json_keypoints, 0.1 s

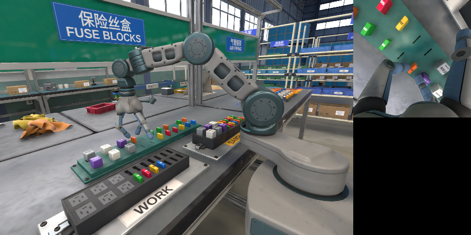R 648 119 66, 0 0 -100, 5 100 0, 24, tips 0 -21 157, 124 0 138, 0 21 157, -124 0 138. Base. Camera 69 504 326, 62 -73 -29, -77 -64 -4
{"arm": {"points": [647.7, 118.6, 186.2, 646.7, 96.8, 66.2, 649.0, 140.5, 66.2], "thumb": [0.0, -21.5, 157.1], "index": [123.8, 0.0, 137.9], "middle": [0.0, 21.3, 157.3], "ring": [-124.0, 0.0, 138.0]}, "base": [0.0, 0.0, 0.000]}

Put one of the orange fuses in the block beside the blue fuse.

{"arm": {"points": [647.6, 118.6, 174.2, 646.8, 101.3, 54.2, 648.7, 135.9, 54.2], "thumb": [0.0, -17.6, 157.1], "index": [123.1, 0.0, 138.6], "middle": [0.0, 16.4, 157.3], "ring": [-123.8, 0.0, 138.3]}}
